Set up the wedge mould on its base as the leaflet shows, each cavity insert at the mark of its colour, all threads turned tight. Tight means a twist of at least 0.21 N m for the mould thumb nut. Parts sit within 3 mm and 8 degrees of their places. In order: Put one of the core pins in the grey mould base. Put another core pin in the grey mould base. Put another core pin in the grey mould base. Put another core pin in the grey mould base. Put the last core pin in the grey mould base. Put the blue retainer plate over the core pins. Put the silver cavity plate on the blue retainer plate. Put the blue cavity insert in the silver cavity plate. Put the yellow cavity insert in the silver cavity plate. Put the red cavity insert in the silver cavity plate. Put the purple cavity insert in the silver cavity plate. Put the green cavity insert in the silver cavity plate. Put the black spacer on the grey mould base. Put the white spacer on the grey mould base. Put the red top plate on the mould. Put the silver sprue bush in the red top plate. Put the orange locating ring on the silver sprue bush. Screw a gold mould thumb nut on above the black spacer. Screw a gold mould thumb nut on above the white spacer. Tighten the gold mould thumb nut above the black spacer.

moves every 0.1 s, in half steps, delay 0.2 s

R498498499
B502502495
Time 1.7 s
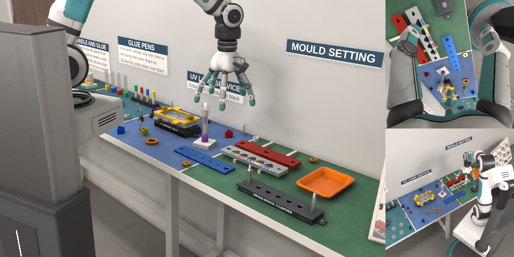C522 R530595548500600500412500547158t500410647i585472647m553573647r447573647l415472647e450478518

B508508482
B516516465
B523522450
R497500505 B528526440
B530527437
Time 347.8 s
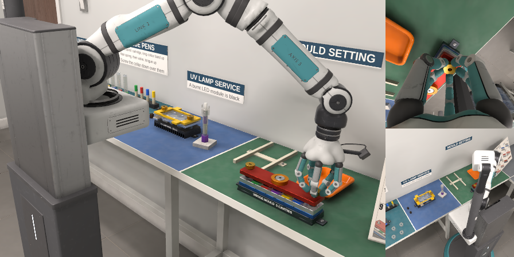C522 R588638480493600498403492477025t500482645i517494645m513517646r486517645l481493645e512515498

R498498500
hold
Rr511487491l512507493
R498500500500494500500t500502499i496502498m494495497r506493496l506503497
R498500500500482500500t500499500i499500500m500499500r500499500l501500500
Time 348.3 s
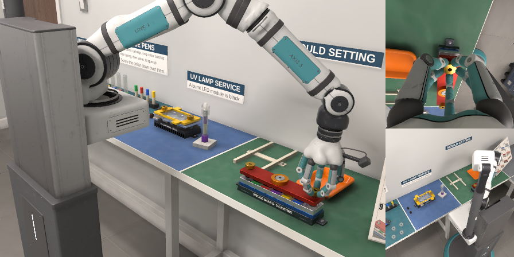C522 R588638480492600499400492504025t500482645i517494645m513517646r486517645l480493645e512515498

R496498499500474500500i501500500m501500500r500501500l499500500
R496500499500472498500t500499500m501500500r500501500
R496502499500454498500t500499500i501500500m501501500l499501500
R494502501500422498500t500499500i501499500r500501500
R494502501503402496500t500496500i504498500m502503500r499503500l496500500
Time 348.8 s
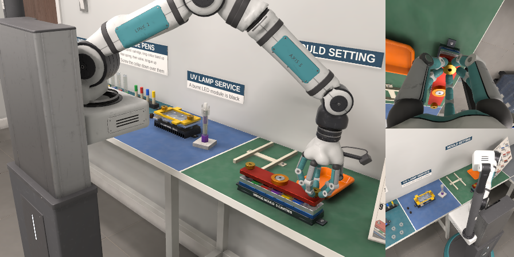C522 R588638480493600498402493483029t500480645i519494645m514518646r485519646l479492646e512515498

R494500501505398497500t500496499r498503499
R494500501505398497500t500496500r499501500l497499499
R496500501505400497500l499500500
R496498499504402499500t500498501i503499501m501501500r500500501l499500500
R496498499504404499500t500498501i503499501m501501500r500501500l499500501
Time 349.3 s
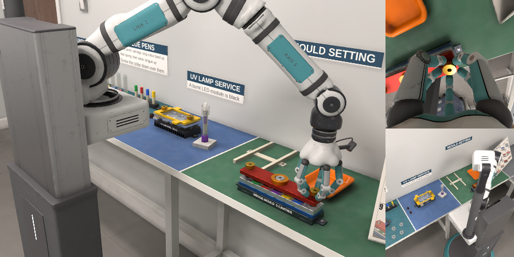C522 R587639480498600497454497411036t500475645i522492645m515521646r483521646l475492646e510513498

R498496500504404499500i503499501m501502500r500501500
R498496500502400500500
R498496502502398500500t500499501
R498498502500398500500
R498498500500398500500
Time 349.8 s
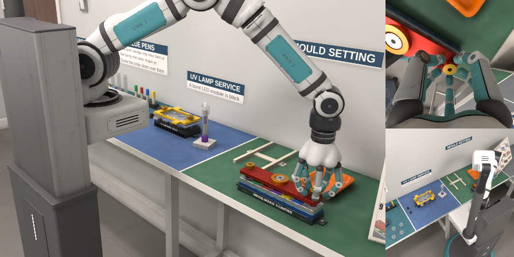C522 R587639480500600500553500415039t500473646i526491646m517523646r483522646l474492646e510512497

R498498500500398500500i501500501
R498498500500398500500
R498498502500398500500
R498498502500398500500
R496498499500398500500
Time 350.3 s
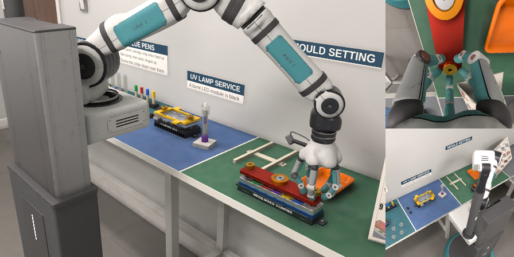C522 R587639480500600500600500496040t500472647i527491647m517523646r483522646l474492647e510512497

R496498499500400500500
R498498500500400500500
R498498502498398500500
R498498502498398500500
R498496500500398500500
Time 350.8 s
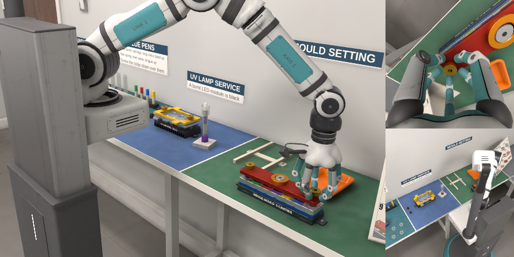C522 R587639480499600500560501580040t500472647i527491647m517523646r483522646l474492647e510512498

R498496500500398500500
R496498499500398500500
R496498499500398500500
R498496500500398500500
R498496500500398500500
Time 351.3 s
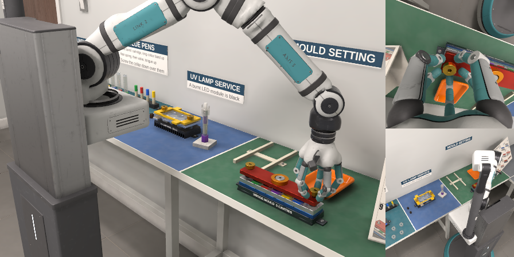C522 R587639480500600499468501595040t500472647i527491647m517523646r483522646l474492647e510512498

R498498500500398500500
R498498500500406498500
R498498502500442498500
R496498501500480500500
hold
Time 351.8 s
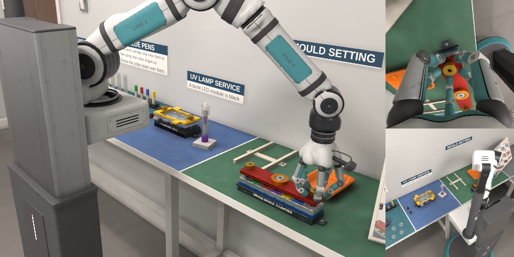C522 R587639480501600500408501540040t500472647i527491647m517523646r483522646l474492647e510512498

R498496500
R498496500500502500500t500502499i498501499m499499500r501500500l501500500
R498498500500512500500t500506499i495502499m498497500r503497500l505501500
R498498500500522500500t500505500i495502500
R498498500500528500500t500504500i496501500m498497500l505502500
R498498500500534500500t500504500i496501500m497497500r502497500l505502500
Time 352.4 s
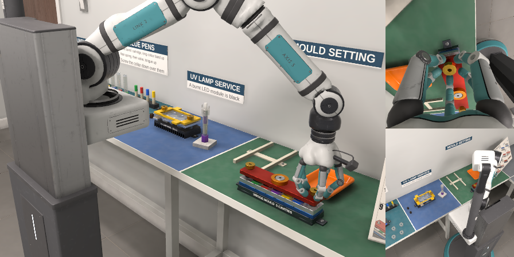C522 R587639480500600500410500544035t500476646i524492646m516521646r485521646l476492647e510512498

R496498501500558498500t500505500i495501500m497497500r502497500l505502500
R496498501500586498500i496502500m497497500r502497500l500500499
R496498499500598500500t500499500i500501500m498496500r499500500l499499499
R496498499500600500500t500502498i497502498m499499499r501498499l504501498
R498498502500602500500t500506497i493503496m497495497r504494497l510503497
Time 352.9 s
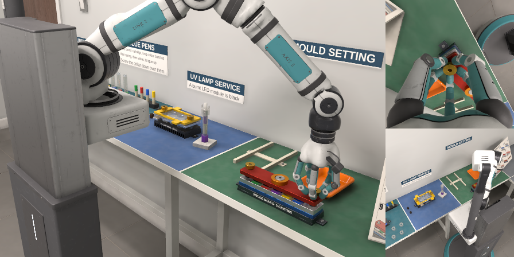C522 R587639480501600500448501585027t500480647i520493647m513518647r487518647l479494647e510512498

R498498500500602500500t500510496i489504495m494493495r507490495l514504495
R498498500500602500500t500511496i487504494m492492495r507489494l514504494
R498498502500602500500m491492494l514503493
R498498502500600500500l514502493
R498498500500600498500t500509495r506489494
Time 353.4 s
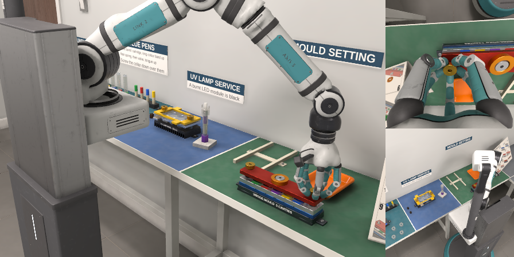C522 R587639480500600499541501591025t500481647i519494646m513516646r488518646l481495647e510512498

R498498500500602498500
R498498500500602500500
R500498500502602500500
R498498500500602498500
R498498500500602498500
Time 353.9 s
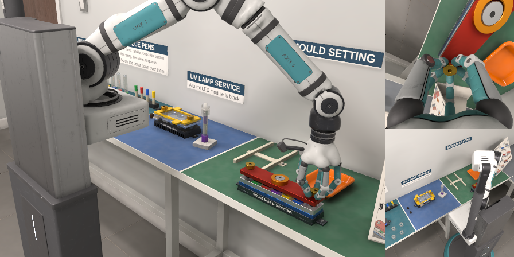C522 R587639480499600499596501528025t500481647i518494646m513516646r488518646l481495647e510512498

R498498500500602500500
R498498498500602500500
R498498498500600498500m490493495l514502494
R498498498500600498500
R496498497500602500500
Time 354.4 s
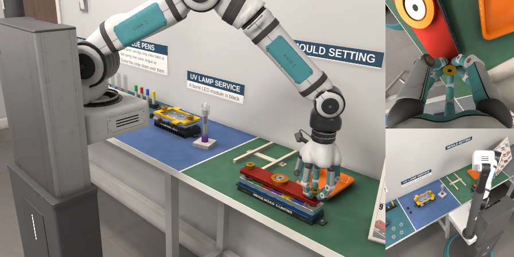C522 R587639480499600500571501429025t500480647i519494647m513516646r488517646l481495647e510512498

R496498497500602500500
R496498497500602500500
R496498499500602500500
R496498499500602500500
R496498499498602500500
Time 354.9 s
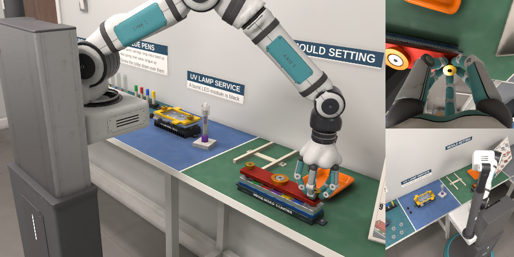C522 R587639480499600501482501402025t500480647i518494647m512516646r488517646l481494647e510512497

R494498499498600500500
R494498499500600498500
R496498499500602500500
R496498499500602500500
R496498499500574500500i488502494l514502493
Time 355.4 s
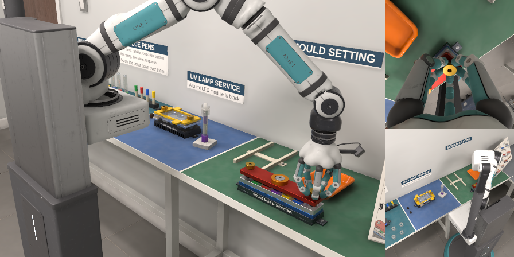C522 R587639480501600501409501459025t500480647i518494647m512516646r487517646l481494647e510512497

R496498501500532500500
hold
hold
R496498501500488500500t500507497i492502496m493495496r505493496l510502495
R496498501500478500500t500502499i498500499m498499499r501498499l503501499
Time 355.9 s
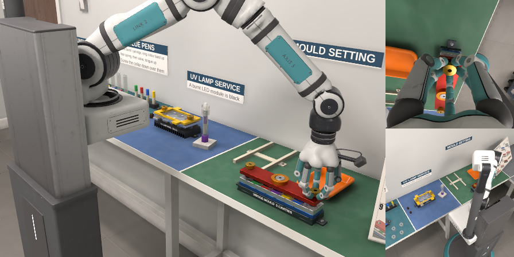C522 R587639480501600500400501501025t500480647i518494646m512516646r487517646l481494647e510512497

R496498499500472500500t500499500i500499500m501500500r500501500l499500500
R496498499500466500500i500499500m501500500r500501500
R496498501498442500500i500499500m501501500r500501500l499500500
R496498501498414500500t500500499i501499500r500501500
R498498502500402500500t500497500i503499500m502503500r498503500l497500500
